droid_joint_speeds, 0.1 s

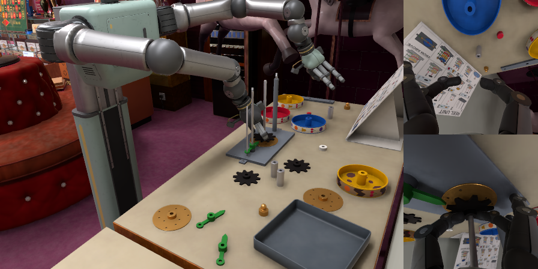R joints 85 -10 -110 76 -47 -19 40, 532 232 833, 33 36 -87, -69 73 4, 19, tips 0 -19 129, 23 79 145, 0 17 130, -23 77 145. L joints 101 59 -103 83 -74 -22 73, 654 517 982, 37 34 -86, -76 64 -8, 31, tips 0 25 129, 23 -102 129, 0 -24 131, -23 -103 129. Torso joints 727. Base. Camera 1003 -802 1385, -54 73 -43, 82 57 -6

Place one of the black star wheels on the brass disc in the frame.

[0.00, 0.00, 0.00, 0.01, 0.00, 0.00, 0.00, 0.97, 0.000, -0.090, 0.050, 0.000, 0.000, 0.000, 0.000, 0.130, 0.090, 0.000, 0.000, 0.000, -0.12, 0.01, -0.02, -0.11, 0.18, -0.01, -0.12, 0.74, 0.000, 0.000, 0.000, 0.000, 0.000, 0.000, 0.000, 0.000, 0.000, 0.000, 0.000, 0.000, 0.000, 0.000, 0.000, 0.00]
